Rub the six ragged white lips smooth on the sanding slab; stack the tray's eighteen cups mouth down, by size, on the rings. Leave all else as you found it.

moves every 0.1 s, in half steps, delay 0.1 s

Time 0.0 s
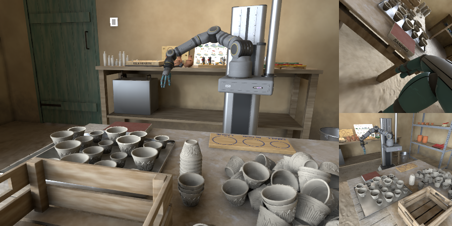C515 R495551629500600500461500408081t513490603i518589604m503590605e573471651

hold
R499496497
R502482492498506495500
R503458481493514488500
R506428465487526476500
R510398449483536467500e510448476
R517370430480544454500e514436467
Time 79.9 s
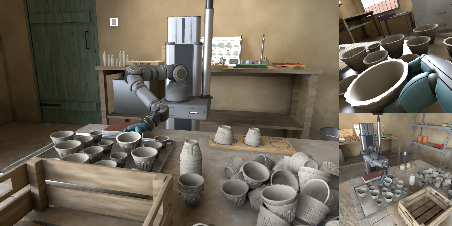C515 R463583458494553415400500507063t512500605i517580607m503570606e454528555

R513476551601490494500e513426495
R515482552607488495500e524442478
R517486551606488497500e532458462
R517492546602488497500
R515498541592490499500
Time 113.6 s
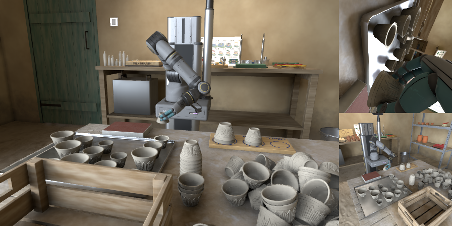C515 R498568500419553523475503403039t512513605i518566606m503562605e487489540

R671470439500436500500e571508470
R672472445500434500500e569508474
R674474450500434500500e569510478
R674476454500432500500e567510482
R675478461500432500500e565512485
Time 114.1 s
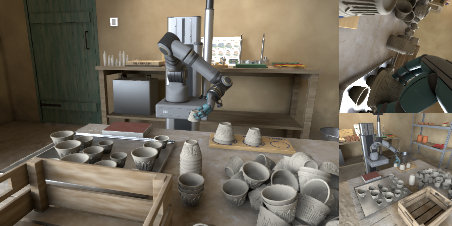C515 R529563488416553489514503401038t512513605i518566606m503562605e502490534

R677480467500432500500e563516486
R678482474500434500500e562518488
R678486478499434497500e562522488
R679492481499432497500e561524490
R677502485499432497500e562532488
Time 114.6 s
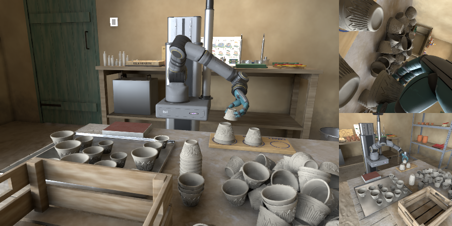C515 R569558479431553450560504420038t512513605i518566606m503562605e515494531

R674520486499432497500e563546486
R667544487499436497500e565558485
R645578487499444497500e564576483
R615604488498454499500e559584484
R573614492500470500500e546582487
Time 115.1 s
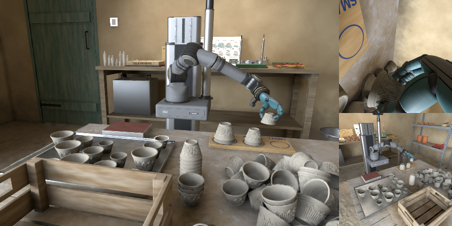C515 R605563476459553426589503454038t512513605i518566606m503562605e528503528

R538604494500482500500
R515570496t502514498i499490498
R504538497
hold
hold
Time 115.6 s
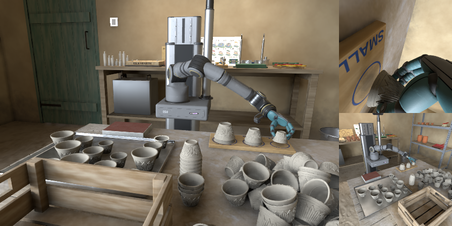C515 R615581475470553421594503466038t513513605i518565605m503562605e535515527

hold
hold
hold
R497512501502500496500
R497522501503500495500
R497524501
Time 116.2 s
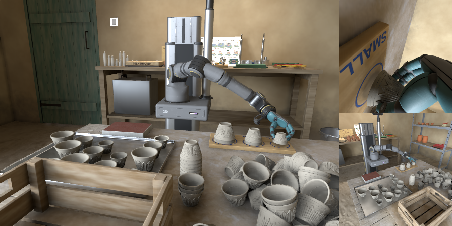C515 R615583475470554421594502466038t513513605i518565605m503562605e535516527

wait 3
R498500499t501511498i500492499m500497499
Rt500504500i500497500m500499500
R497498501t500499500i500501500m500501500
R496492503i500502500m500502500
R496472507503504499500t500499500i500502500m500502500
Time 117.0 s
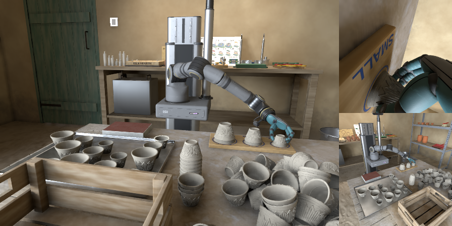C515 R615585475471555421594501466042t513510605i517567605m503562605e535517526

R489446513506510496500t500498500i500502500m500503500
R467418517518528491500t500495500i500505500m500507500e472452502
R440406522529546486500t500493500i500508500m500511500
R413410517537564478500t500495500i500505500
R395426513541576471500
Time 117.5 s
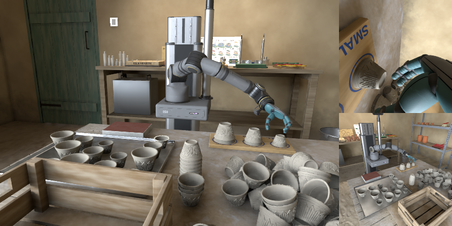C515 R609573478463564433588500452055t513505605i517573605m503572605e532510527

R385444508542582465500e430468497
R377460504537584460500m501500500e420478494
R375470501533584456500e411484496
R371478499527586453500e402486501
R369484500523586449500e392490507
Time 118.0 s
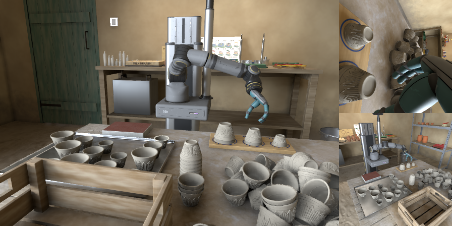C515 R586564481458587476549500413058t513504605i517574605m504575605e517503526

R368490502516586445500e384494514
R368494502510584444500e377496524
R369498504502584445500e377500533
R368504506495584446500e379504543
R369508507491584446500e380508553
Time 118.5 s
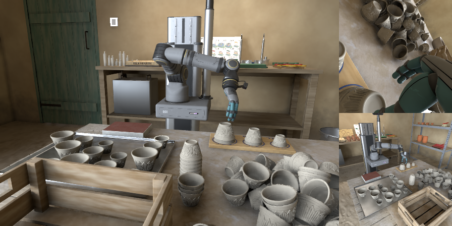C515 R563563481484599501499500400058t513504605i517574605m504574605e494502529

R369512509484584447500e385510561
R370516510477584451500e395514564
R371522512471584455500e407518566
R373528513466584456500e418522567
R375532514461584461500e430526561
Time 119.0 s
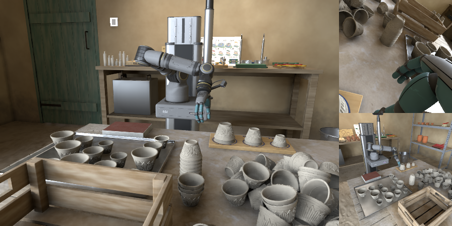C515 R536566483520597484439500421058t513504605i517574605m504574605e471504541

R377534515457584465500e442528554
R381536515453584473500e457532537
R381538515451584478500e471536523
R386540513450582484500e481542506
R394540512450578489500e487548496
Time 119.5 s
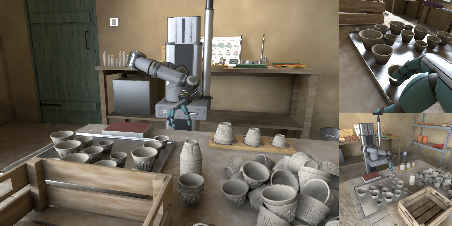C515 R511573484519580444406500467058t513504605i517574605m504574605e459510551

R411538509456566494500
R428532507463554498500
R454522504478534500500
R476512504488518501500
hold
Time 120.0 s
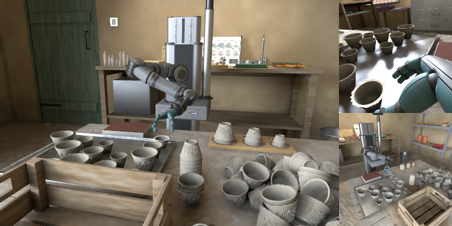C515 R495578485496562422400501506058t513504605i517574605m504574605e458518550

hold
hold
R498514477
R497528456500502500500
R495538442
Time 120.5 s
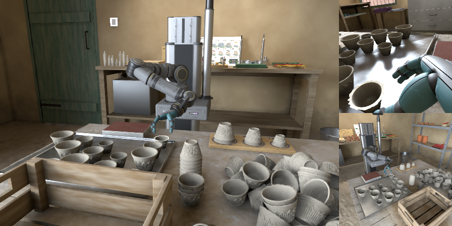C515 R494580484494561421400500508058t513504605i517574605m504574605e458519549

R496538445
R495536451
R497530461
R497518474
hold
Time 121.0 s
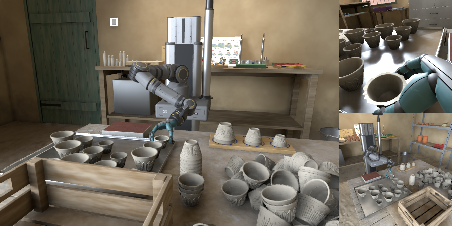C515 R493587474493561421400500509058t513504605i517574605m504574605e462523543

hold
R498500499
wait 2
Rt500504500i500495500m500495500
hold
Ri500495500m500495500
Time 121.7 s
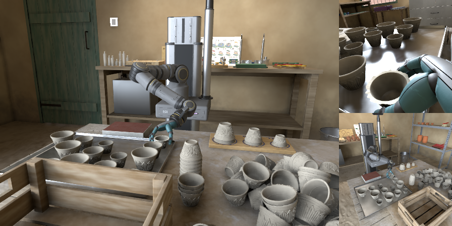C515 R493588473493561421400500508054t513505605i517572605m504572605e463524543

Rt500503500i500495500m500495500
Rt500504500i500495500m500495500
Ri500495500m500495500
Rt500504500i500495500m500495500
Rt500499500i501500500m500495500
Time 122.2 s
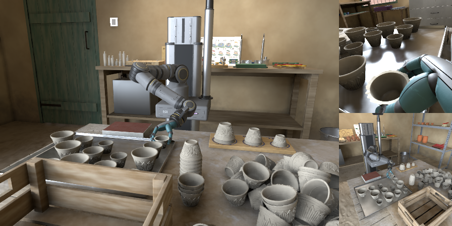C515 R493588473493561421400500508043t513509605i517565605m504565605e463524543

Ri500501500m500495500
Rt500502500i500498500m499500500
Rt501509499i500494499m500499499
Rt501515499i500491499m500498499
R496490500507494499500t501515498i500491498m500496498
